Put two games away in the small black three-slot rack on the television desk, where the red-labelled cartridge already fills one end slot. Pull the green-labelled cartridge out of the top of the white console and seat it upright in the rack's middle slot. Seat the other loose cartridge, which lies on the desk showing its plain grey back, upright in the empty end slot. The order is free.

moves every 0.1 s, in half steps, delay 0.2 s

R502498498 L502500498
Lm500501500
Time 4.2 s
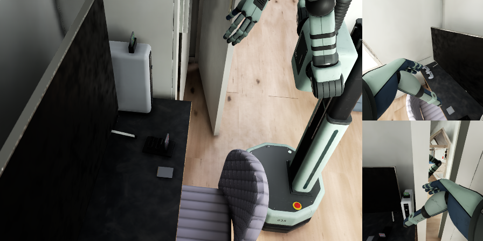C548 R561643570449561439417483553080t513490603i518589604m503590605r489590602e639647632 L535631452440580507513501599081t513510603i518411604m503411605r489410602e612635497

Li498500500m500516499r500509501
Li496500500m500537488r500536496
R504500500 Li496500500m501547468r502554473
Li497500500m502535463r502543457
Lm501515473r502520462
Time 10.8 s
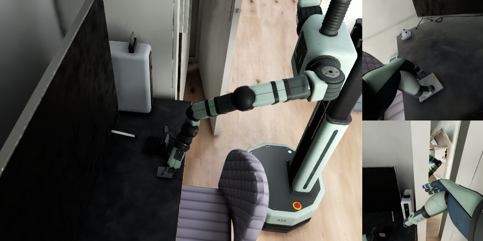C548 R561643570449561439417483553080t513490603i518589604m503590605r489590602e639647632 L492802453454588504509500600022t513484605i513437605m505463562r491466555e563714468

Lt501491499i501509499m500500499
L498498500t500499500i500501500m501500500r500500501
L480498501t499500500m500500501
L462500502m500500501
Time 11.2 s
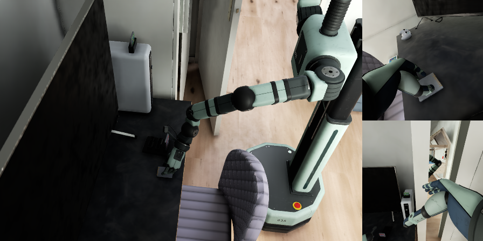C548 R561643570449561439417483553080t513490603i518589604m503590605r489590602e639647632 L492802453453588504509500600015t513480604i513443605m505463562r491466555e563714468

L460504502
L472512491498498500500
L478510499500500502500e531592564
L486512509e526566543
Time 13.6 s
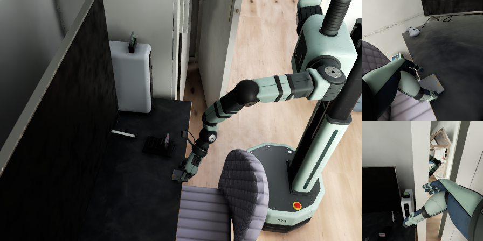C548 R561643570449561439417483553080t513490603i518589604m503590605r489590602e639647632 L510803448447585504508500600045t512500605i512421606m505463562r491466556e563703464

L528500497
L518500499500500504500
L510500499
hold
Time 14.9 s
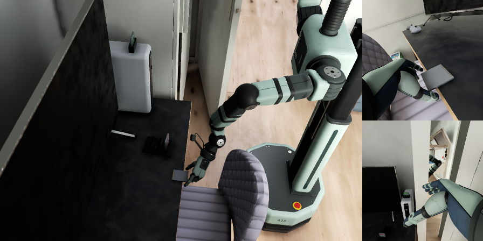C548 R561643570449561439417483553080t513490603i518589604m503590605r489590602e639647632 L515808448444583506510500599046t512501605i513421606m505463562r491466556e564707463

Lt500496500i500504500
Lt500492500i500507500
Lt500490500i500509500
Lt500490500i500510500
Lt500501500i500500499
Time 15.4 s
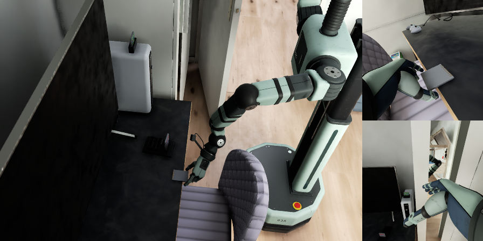C548 R561643570449561439417483553080t513490603i518589604m503590605r489590602e639647632 L515808448444583506510500599038t512495605i513426606m505463562r491466556e564707463

Lt500497500i500504500m500500499r500500499
Lt501492500i501508500m500500497r500500497
L502496500t501490500i501510500
L496480500t501488499i501511499m500500497
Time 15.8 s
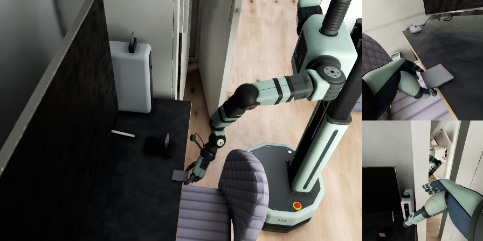C548 R561643570449561439417483553080t513490603i518589604m503590605r489590602e639647632 L515808448444583506510500599033t512492605i512430605m505463562r491466555e564707463

L488462501m500500497r500500498
L476448503i501511499r500500498
L468446504m500500497r500500498
L476462503r500500498
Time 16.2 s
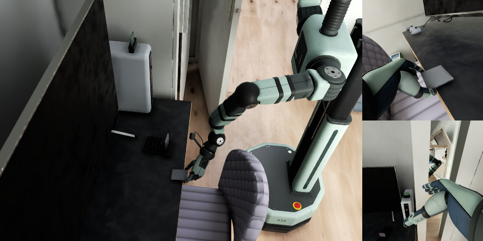C548 R561643570449561439417483553080t513490603i518589604m503590605r489590602e639647632 L514803448444583506510500600031t513491605i513431606m505463558r491466552e564701462

L490482501
Lm500500498r500499498
hold
hold
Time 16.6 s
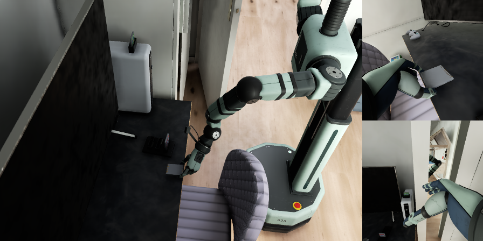C548 R561643570449561439417483553080t513490603i518589604m503590605r489590602e639647632 L509797449444583506510500599031t513491605i513431606m505463555r491466550e564698462

L496486506500510496500m500499498r500499498
L493470512497518490500
L487456519495528486500
L483450523495534484500
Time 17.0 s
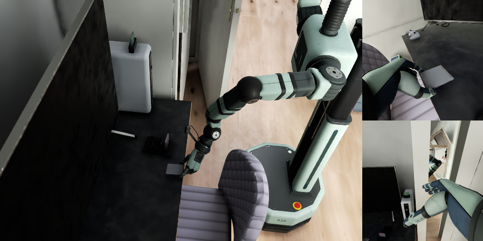C548 R561643570449561439417483553080t513490603i518589604m503590605r489590602e639647632 L509795450446584508514500599032t513491605i513431606m505462553r491464548e564694462

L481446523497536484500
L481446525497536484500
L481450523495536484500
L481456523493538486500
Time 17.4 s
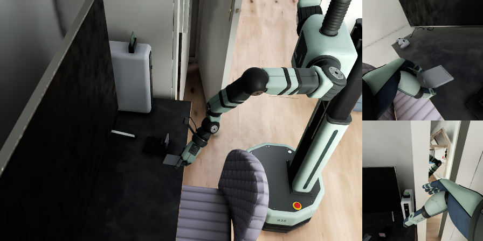C548 R561643570449561439417483553080t513490603i518589604m503590605r489590602e639647632 L505785455459590517537500593032t513491605i513431606m505462552r491464547e567683460

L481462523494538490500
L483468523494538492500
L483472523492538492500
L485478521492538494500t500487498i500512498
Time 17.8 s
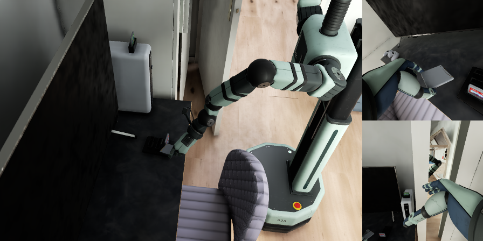C548 R561643570449561439417483553080t513490603i518589604m503590605r489590602e639647632 L501777460472594522561500579032t513491605i513431606m505462552r491464547e570675459

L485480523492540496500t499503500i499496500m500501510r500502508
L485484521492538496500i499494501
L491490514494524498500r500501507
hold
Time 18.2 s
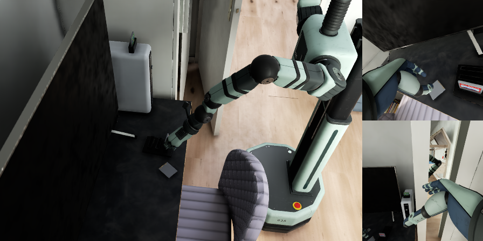C548 R561643570449561439417483553080t513490603i518589604m503590605r489590602e639647632 L498773464482596522581501559017t513481604i513440605m505463558r491466551e571673460

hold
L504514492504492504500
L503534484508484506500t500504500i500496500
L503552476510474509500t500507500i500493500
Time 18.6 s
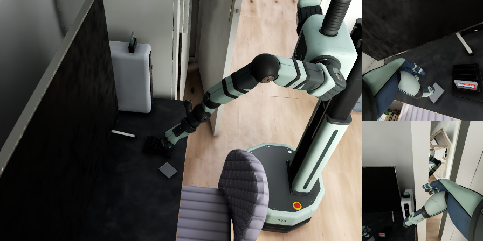C548 R561643570449561439417483553080t513490603i518589604m503590605r489590602e639647632 L497772466484596522584502554023t512485604i513436605m505463562r491466556e571673460

L503562472513470511500t500510500i500490500
L504568470515466513500t501511500i500489500
L504564470515468511500t501511500i500489500
L505554476512474509500t500508500
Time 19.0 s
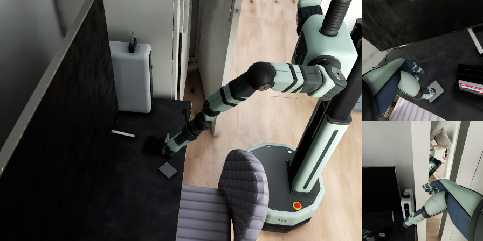C548 R561643570449561439417483553080t513490603i518589604m503590605r489590602e639647632 L497783461473593525573502569035t512493604i513428606m505463562r491466556e568684457

L503540482510480507500
L502522492506488506500t500502500
L502508496502494504500
hold
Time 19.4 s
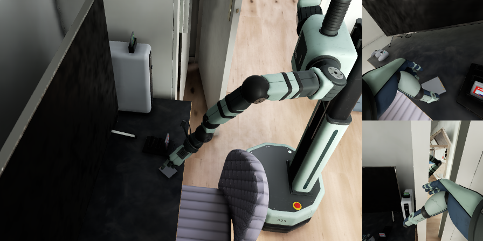C548 R561643570449561439417483553080t513490603i518589604m503590605r489590602e639647632 L497794456463589528559500580050t512503604i513419605m505463562r491466556e567693456

hold
hold
L500526498500494500500t500497500i500503500
L496550498500490498500t500495501i500504501
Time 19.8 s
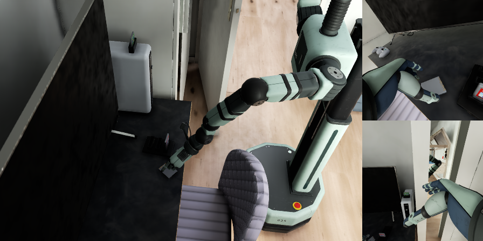C548 R561643570449561439417483553080t513490603i518589604m503590605r489590602e639647632 L497794456462588527558500581050t513503604i513418605m505463562r491466556e566693455

L498544498500492498500t500498500i500500499
L500516500t500499500i500499500
L502506500t500495500i500504500m500500499r500500499
L502512500t499500500i500501500m500501500r500501500
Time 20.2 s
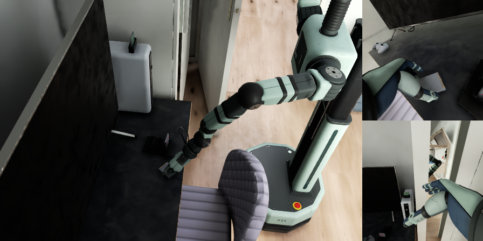C548 R561643570449561439417483553080t513490603i518589604m503590605r489590602e639647632 L496802455461589525554499584046t513500605i513420605m505463562r491466556e565701458

L502518500t500497500i500504500r500500499
L502520500t500502500i500498500m500500501r500500501
Lt500502500
hold
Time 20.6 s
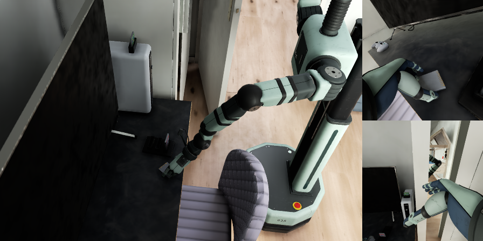C548 R561643570449561439417483553080t513490603i518589604m503590605r489590602e639647632 L496806455461589525554500584042t513498605i513423606m505464562r491466555e565704459

L502498500
Lt500499500
Lt500496500i500503500
hold
Lt500496500i500503500
Li500503500
Lt500499500i500500499r500500499
Lt500495500i500505500m500500498r500500498
Lt500490500i500509500m500500497r500500497
Lt500488499i500512500
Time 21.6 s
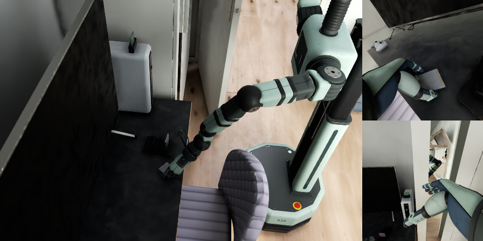C548 R561643570449561439417483553080t513490603i518589604m503590605r489590602e639647632 L496806455461589525554499584039t513495605i513425605m505463563r491466556e565704459

L502498498498492500500t500502500i500498500m500500501r500500501
L502498494498482500500t499504500
L502500492500472502500i500497500
L502500492500468502500t500502500
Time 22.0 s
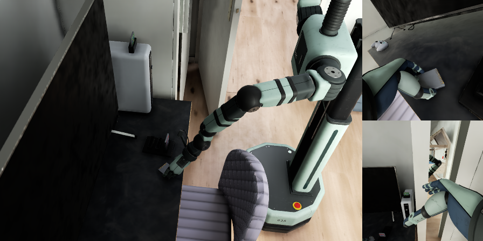C548 R561643570449561439417483553080t513490603i518589604m503590605r489590602e639647632 L496806455460589523551500586034t513493605i512428606m505463561r491466554e564705460

L501498490500466500500
L499500490500466500500
L501500490500464500500t500499500i500501500
L501498490500464500500i501500500
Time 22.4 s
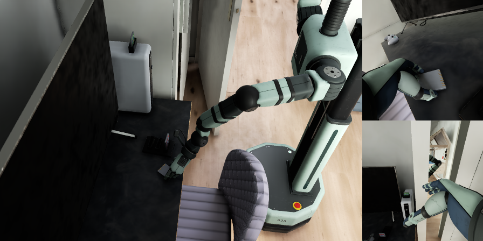C548 R561643570449561439417483553080t513490603i518589604m503590605r489590602e639647632 L496806452456588514530500595038t512495605i512426606m505463562r491466555e564709464

L501498490498464500500t500494500i500505500
L499498490498464500500t501490500i501509500m500500497r500500498
L501498490500466500500t501488500i501511500
L501498490500466500500t500492500i500507500r500500498
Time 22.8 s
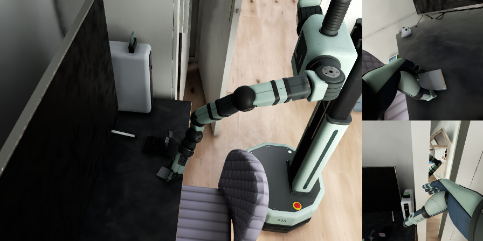C548 R561643570449561439417483553080t513490603i518589604m503590605r489590602e639647632 L496806450454589502504500600036t513494605i513428606m505463562r491466555e563716471

L501500490500470500500t500494500m500500497r500500498
L502498494500478500500t500496500i500503500m500500498
L504484496500488502500t500498500i500501500m500500501r500500501
L504470498t500499500i501500500
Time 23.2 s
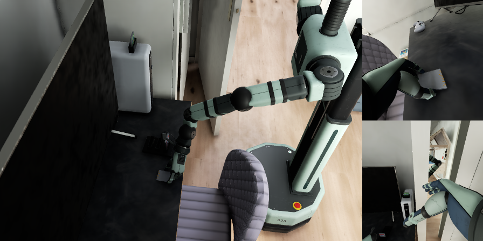C548 R561643570449561439417483553080t513490603i518589604m503590605r489590602e639647632 L495806448455589492482500598034t513493605i513429606m505463558r491466552e566727480

L502462498t500501500i500499500
L504466498t500506500i500494500m500500502r500500501
L504476498t500508500i499492500m500500502r500500501
L502488500m500500502r500500502
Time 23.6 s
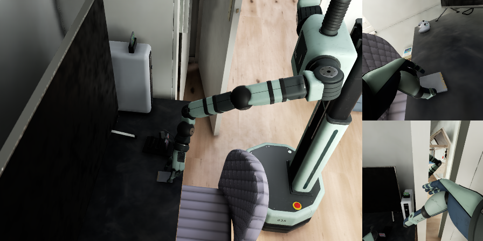C548 R561643570449561439417483553080t513490603i518589604m503590605r489590602e639647632 L495801447454588490478500598034t513492605i513429606m505463560r491466553e564719477

hold
Lm500500501
hold
hold
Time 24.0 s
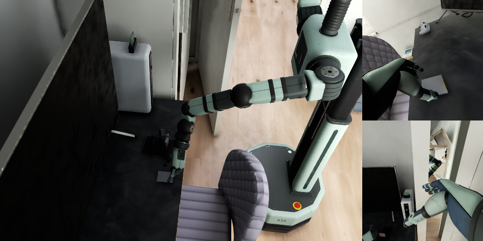C548 R561643570449561439417483553080t513490603i518589604m503590605r489590602e639647632 L495799447454588490478500598045t513500605i513422606m505463562r491466555e563718476

L504496500
hold
L500496498500508500500t500497500i500503500
L498496498500516498500t500493500i500507500
L494492496500524500500t500490500i500509500
L492490498500530500500t500491500i500509500
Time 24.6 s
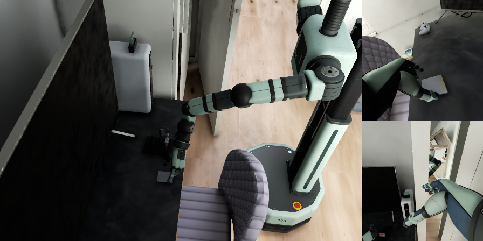C548 R561643570449561439417483553080t513490603i518589604m503590605r489590602e639647632 L495799447454588492482500598042t513498605i513424606m505463562r491466556e563716474

L492496498500530500500t500492500i500509500
L492504498500528500500t500493499i500509499
L496512498500518500500t500493499i500504499
L498516500500508500500t500498500i500503500
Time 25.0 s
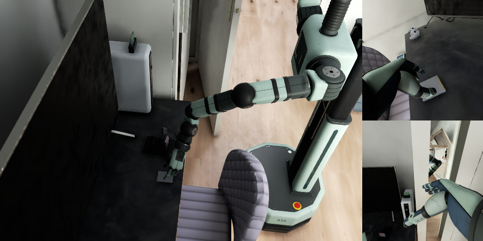C548 R561643570449561439417483553080t513490603i518589604m503590605r489590602e639647632 L493798447454589501502500600026t513487605i513435606m505463562r491466556e563710467

L502516500t500501500i500501500
L502512500t500496499i501507499r500500499
L502506500t500499500i500501500r501500500
L502504500t500497500i500503500
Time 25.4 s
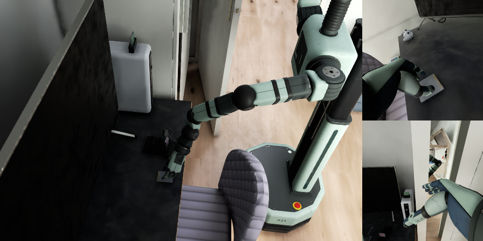C548 R561643570449561439417483553080t513490603i518589604m503590605r489590602e639647632 L492801447454589503508500600021t513484604i513439605m505463562r491466555e563712467

Lt501490498i501509498m500500498r500500499
Lt500499500i500499500m500500501r499500500
Lt499502501m500500501
Lt499505501r500500501
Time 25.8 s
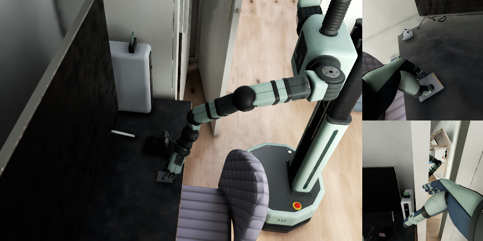C548 R561643570449561439417483553080t513490603i518589604m503590605r489590602e639647632 L492802447454589503508500600010t513477603i514446604m505463561r492466555e563713467

L498498500
L480498501
L462500504
L460502504
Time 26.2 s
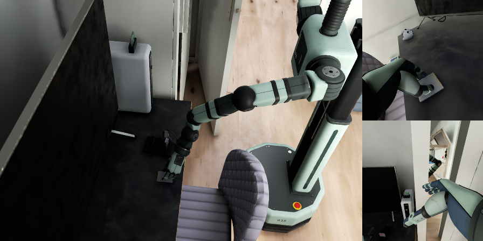C548 R561643570449561439417483553080t513490603i518589604m503590605r489590602e639647632 L492802447454589503508500600017t513481604i513440605m505463563r492466556e563714469

L468506500500498502500
L478508499e527588551
L488514503500500502500e528578537
L502516498e517540513
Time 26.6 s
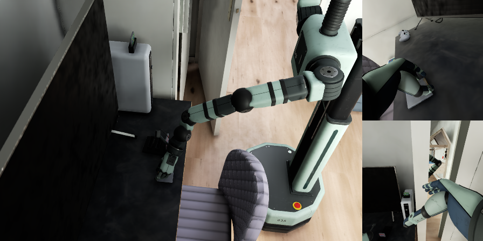C548 R561643570449561439417483553080t513490603i518589604m503590605r489590602e639647632 L484804447454589503507500600017t513482604i513440605m505463563r492466556e566729478

L519514487500498502500e495490486
L526502495e482452471
L528498505500500498500e482444465
L530496504e486450465
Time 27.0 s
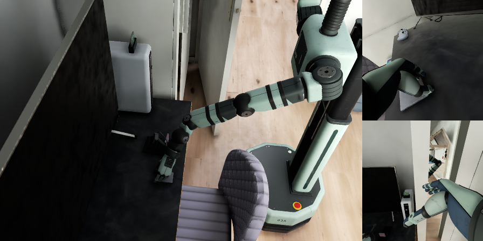C548 R561643571449561439417483553080t513490603i518589604m503590605r489590602e639647632 L484807447452588503506500600018t514482604i513440605m505463563r492466556e566729477

L540496498t498500500e490452458
L550496495t497500500
L554498493500498500500
L552498493
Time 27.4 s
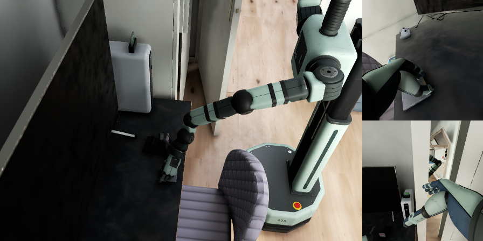C548 R561643570449561439417483553080t513490603i518589604m503590605r489590602e639647632 L491806447453588503507500600017t513481604i513440605m505463563r492466556e564718468

L538498496
L522496499
L506484500
L500472500t501502500i500497500
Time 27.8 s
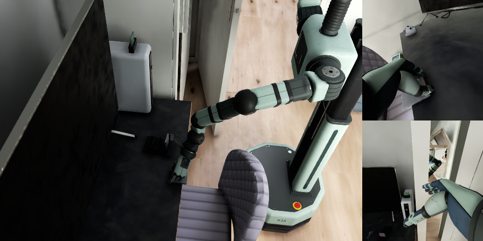C548 R561643570449561439417483553080t513490603i518589604m503590605r489590602e639647632 L499806446453588503506500600017t512481604i513440605m505463563r492466556e564713463

L506476500500500502500t501506500i499494500
L520490499500500504500t501509500i499491500
L532498498500502506500t501511500i500490500
L538500496502502506500t500511500i500489500
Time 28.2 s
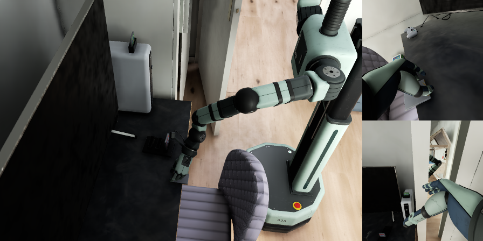C548 R561643570449561439417483553080t513490603i518589604m503590605r489590602e639647632 L500802446453588503506500600023t512485604i513436605m505463563r492466556e564709460

L540500496502502508500t500511500i500489500
L540500496500504508500i500493500
L540502496500504506500
L538502496500502506500
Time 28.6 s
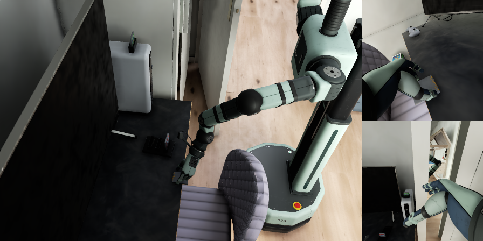C548 R561643570449561439417483553080t513490603i518589604m503590605r489590602e639647632 L508802446448585504507500600043t512498605i512422605m505463563r492466556e566706455

L532500498500502506500
L524500499
L514500499500500502500
L508500500500500502500
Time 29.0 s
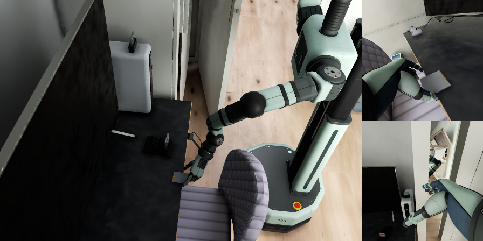C548 R561643570449561439417483553080t513490603i518589604m503590605r489590602e639647632 L514803445445583505509500600046t512501604i513421605m505463563r492466556e567705452

hold
hold
L502498500
hold
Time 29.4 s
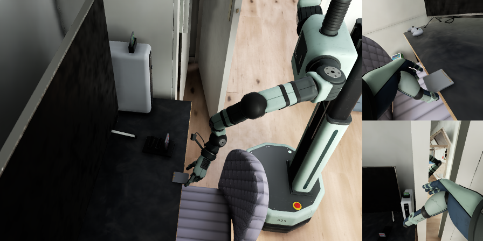C548 R561643570449561439417483553080t513490603i518589604m503590605r489590602e639647632 L516803445444583505510500600046t512501604i513421605m505463563r492466556e567705451

L502500500
L502508500500504500500
L502518500500506500500
L502520500
L500518502500502500500
L502510502
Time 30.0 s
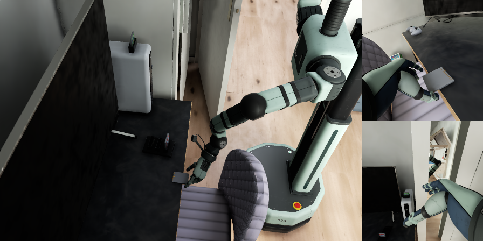C548 R561643570449561439417483553080t513490603i518589604m503590605r489590602e639647632 L516806445444583507512500599046t512501604i513421605m505463563r492466556e567707452

hold
hold
Lt500498500i500502500
Lt500495500i500505500
Lt500491500i500508500
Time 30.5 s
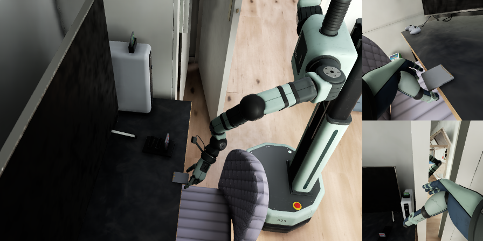C548 R561643570449561439417483553080t513490603i518589604m503590605r489590602e639647632 L516808445444583507513500599046t512500604i513421605m505463563r492466556e567708452

Lt500490500i500510500
Lt500489500i500510500
Lt500497500i500504500m500500499r500500499
Lt501494500i501507500m500500497r500500498
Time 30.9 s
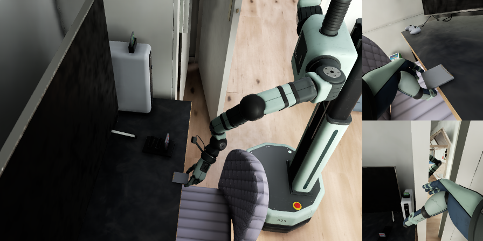C548 R561643570449561439417483553080t513490603i518589604m503590605r489590602e639647632 L516807445444583507513500599032t512492605i512430605m505463563r492466556e567708452

Lt501490499i501511499r500500497
L500496500i501510499m500500497
L496482500t500488499i501512499m500500497r500500498
L488464501r500500498
L476448503m500500497r500500498
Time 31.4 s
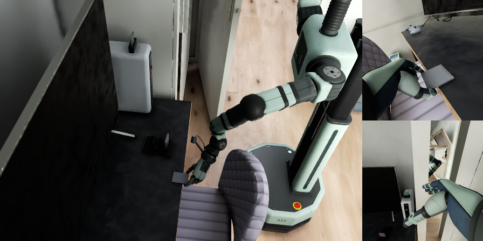C548 R561643570449561439417483553080t513490603i518589604m503590605r489590602e639647632 L515806445444583507513500599032t513491604i513431605m505463558r492466553e567707452

L468444504r500500498
L476460503
L490482503t501487499m500500498r500500498
hold
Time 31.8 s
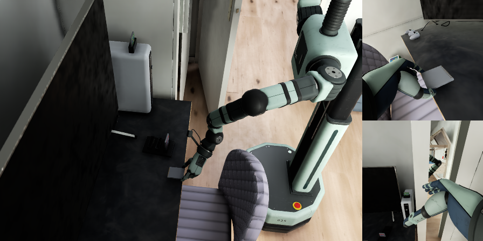C548 R561643570449561439417483553080t513490603i518589604m503590605r489590602e639647632 L510797446444583507513500599032t512491604i513432605m505463556r492466550e567701451

hold
Lt501488499m500499498r500499498
hold
L502496500500502500500
L496486506500508496500
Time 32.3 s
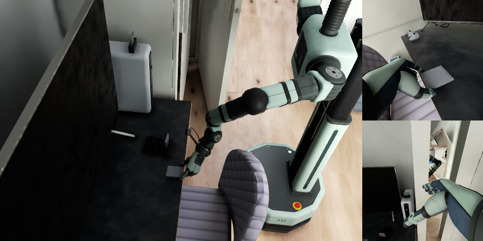C548 R561643570449561439417483553080t513490603i518589604m503590605r489590602e639647632 L509796446444583507513500599032t512491604i513431605m505462553r492465547e567700452

L491470514498518492500r500499500
L485454521495526488500
L483446525495532486500
L479444529495536484500
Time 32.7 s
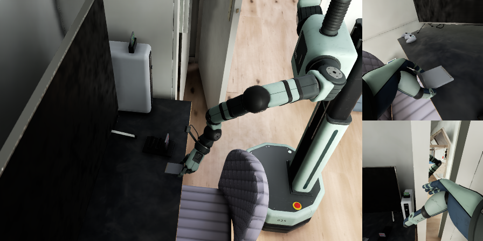C548 R561643570449561439417483553080t513490603i518589604m503590605r489590602e639647632 L507791449450586512524501597032t512491604i513431605m505462553r492464547e568695450

L479446529495536486500
L479452527493536488500
L483458527493538488500
L483464527492538490500
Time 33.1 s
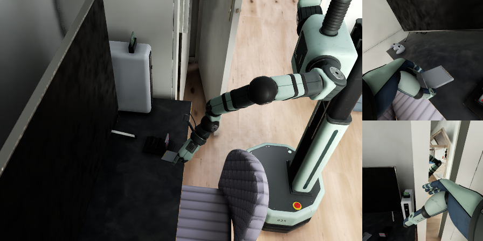C548 R561643570449561439417483553080t513490603i518589604m503590605r489590602e639647632 L503781455463591519548501588032t512491604i513431605m505462553r492464547e571684449

L483468525492538494500
L481476525492538496500
L483480525492538496500
L483482525490538499500e504494498
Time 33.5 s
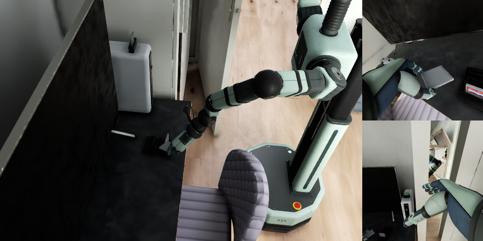C548 R561643570449561439417483553080t513490603i518589604m503590605r489590602e639647632 L500774460474594523570503571032t512491604i513431605m505462553r492464547e573679449

L485484525490538499500
L487488523490538501500
L487488523488538503500
L487490521488538505500
